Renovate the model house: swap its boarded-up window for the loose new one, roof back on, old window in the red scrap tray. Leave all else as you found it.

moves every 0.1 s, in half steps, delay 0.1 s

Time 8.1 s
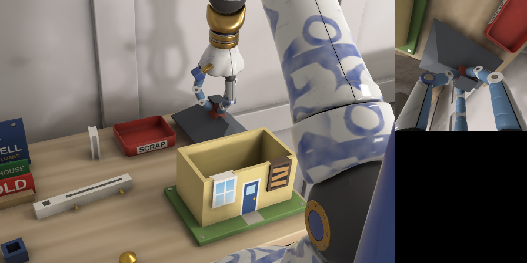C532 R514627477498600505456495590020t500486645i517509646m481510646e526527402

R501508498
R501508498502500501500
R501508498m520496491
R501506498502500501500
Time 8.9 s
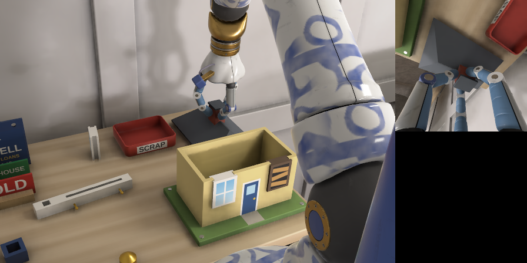C532 R515630476497600507456493590023t500485645i519509647m480510647e526527402

Rt500498500i501501500m499501500
Rt500497500i501502499m499501499
Rt500496500i502502499m498502499
Rt500488501i508506500m492506500
Rt500485501i511507500m490507500
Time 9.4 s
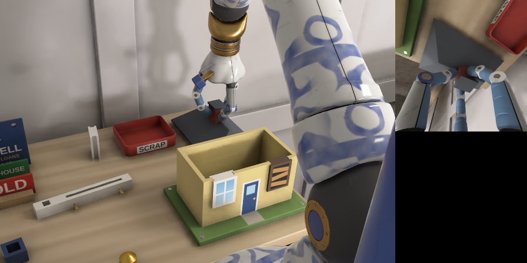C532 R515630477497600507456493590032t500480645i522512646m477513646e526527402

Rt500487501i508505500m493505500
Ri504503500m497502500
hold
Rt500499500
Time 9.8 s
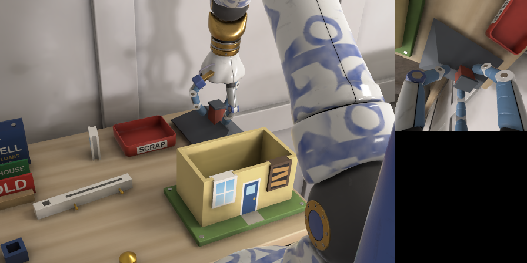C532 R515630477497600507456493590052t500467646i530517646m470517646e526527402

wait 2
R500486500t500502500i498499500m502499500
R501470498500502500500
R502452497500506500500t500506499i493496498m508495498
R503438490499514502500t500499500i500500501m500500501
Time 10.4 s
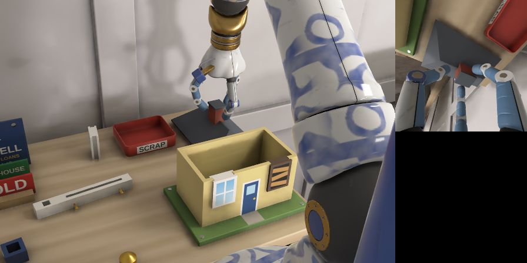C532 R515624476497600507458493590046t500469646i527516646m473516646e526525400

R509442480499532502500t500504499i495497499m506497499
R515452467496550502500t500499501i501501501m498501501
R518466457495566504500
R522478450495576504500t500498501
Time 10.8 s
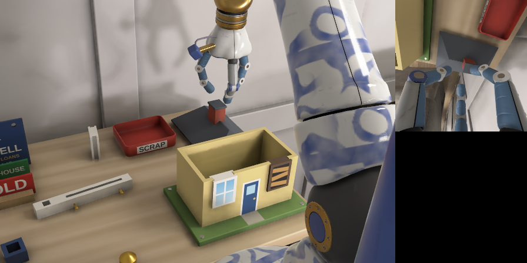C532 R518613469498600506493494600044t500470646i526515646m474515646e526516392

R523482449495578504500
R522482450495578504500
R522484450495578504500
R523486449496580502500
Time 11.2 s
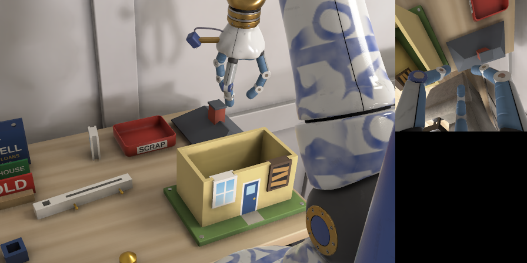C532 R523609458498600505552497585045t500469647i526515646m473515647e525509383

R523486449496578502500
R523488449496580502500
R523494449496580502500
R522498448495580501500
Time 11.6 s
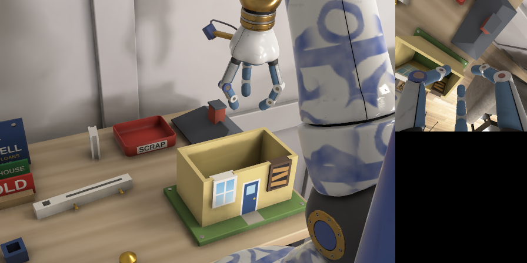C532 R528607446499600504592500540046t500469647i526515646m473515647e525504373

R522498450495578501500
R522500450496578502500
R523504449496580502500
R523508449497580501500
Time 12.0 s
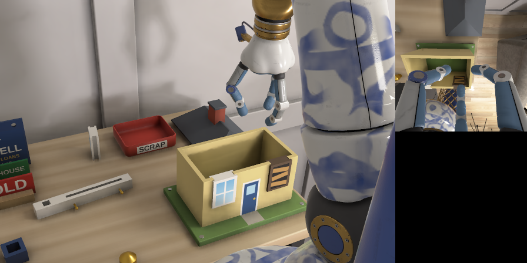C532 R533607435499600502598502480046t500469647i526515646m473515647e526500366

R522510450497578501500
R522510450496578500500
R521512452496576500500
R519512456497570501500
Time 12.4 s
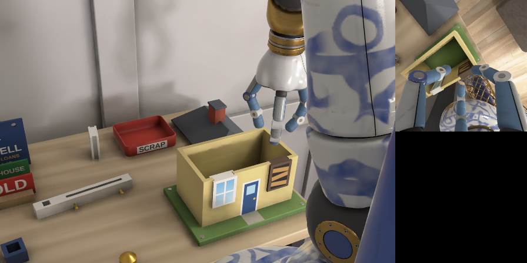C532 R538610424499600501569501428046t500469647i526515646m473515647e528498359

R516512465498554499500
R510512478498534499500
R504512489498518499500
R502512497
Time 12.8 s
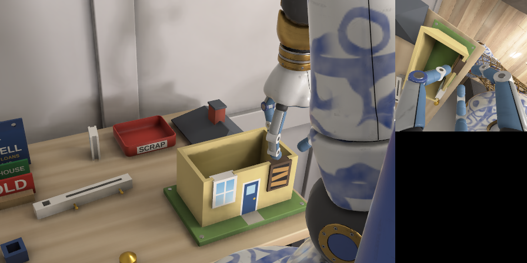C532 R540613418500600500545500411046t500469647i526515646m473515647e528497357

R500508500
R500504500500500500500
R500502500
hold
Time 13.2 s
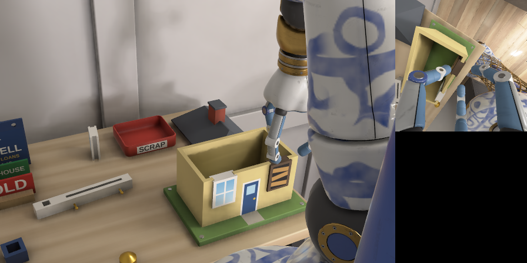C532 R540614418500600500545500410046t500469647i526515646m473515647e527497358

hold
R500510500
R498524499
R497540501
R500548500t500503500i499499500m502499500
